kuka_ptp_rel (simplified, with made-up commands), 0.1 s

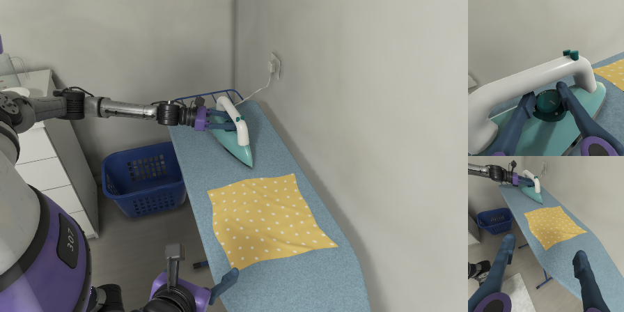R joints 19 39 0 136 -107 80 -1, 429 -189 1094, 51 68 -52, 77 -63 -8, 100. L joints 29 56 -40 92 5 -9 -124, 659 361 972, 95 -27 -16, -27 -96 0, 37. Torso joints 267. Camera 383 -503 1667, 23 69 -69, 95 -31 0

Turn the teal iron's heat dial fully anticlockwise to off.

L: PTP_REL {A1 -2.17, A2 -3.06, A3 3.59, A4 1.42, A5 -3.45, A6 -5.13, A7 0.24}
L: GRIP(29.4)
